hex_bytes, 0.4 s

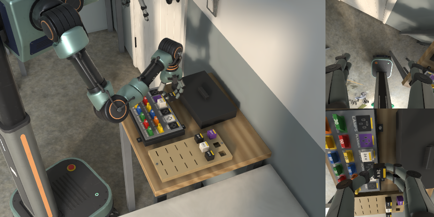R 45 1159 1229, 4 100 2, 93 -5 37, 21, tips 0 -19 144, 12 19 146, -12 18 146. L -117 1048 1676, 0 100 0, 68 0 -73, 126, tips 0 75 145, 12 -74 147, -12 -74 147. Base. Camera 1243, 1 71 70, 100 -1 0

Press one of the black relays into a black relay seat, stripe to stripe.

C1E67A806800800800F38800800800800800800800800800800800800800800800000800800800800800800800800800800800800
